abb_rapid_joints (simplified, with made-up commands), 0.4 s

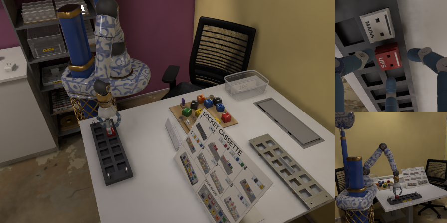R joints 67 34 -16 129 27 20 -94, 110 -350 71, -1 -1 -100, 98 -21 0, 55, tips 0 -36 147, 31 17 146, -30 17 146. Torso joints 524. Base. Camera 578 -1227 962, -15 75 -64, 98 18 -2
MoveAbsJ [66.9,34.1,-16.4,128.7,26.8,19.6,-93.9], v10, fine, tool0;
g_MoveTo 54.5;
Set_thumb [0.0,-35.7,146.8];
Set_index [30.7,17.5,146.4];
Set_middle [-30.2,17.1,146.4];
Set_torso [524.4];
Set_base [0.0,0.0,0.0];

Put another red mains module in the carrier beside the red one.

MoveAbsJ [47.4,28.6,-21.8,130.1,23.8,24.5,-76.4], v300, fine, tool0;
g_MoveTo 54.4;
Set_index [30.8,17.6,146.4];
Set_middle [-30.3,17.3,146.4];
Set_base [0.1,0.0,0.0];
